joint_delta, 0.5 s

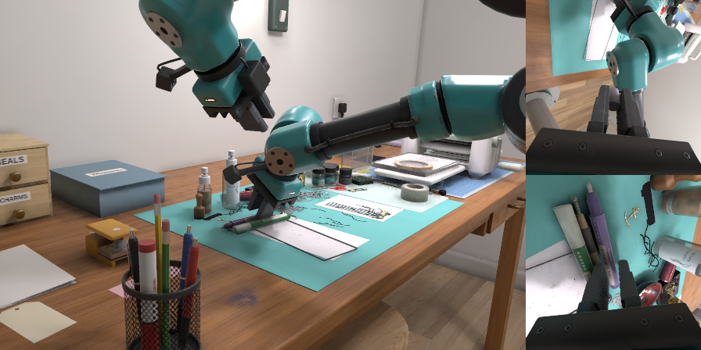R joints -5 86 28 -39 44 -57, 955 -184 29, 48 -10 -87, 86 -16 49, 17. L joints -13 69 31 24 78 10, 826 0 240, -3 -70 -72, 5 -72 69, 14. Camera 412 523 322, 59 -77 -24, -79 -61 3

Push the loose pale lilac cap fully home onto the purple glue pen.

R502453613442437573501 L500500500500500500495
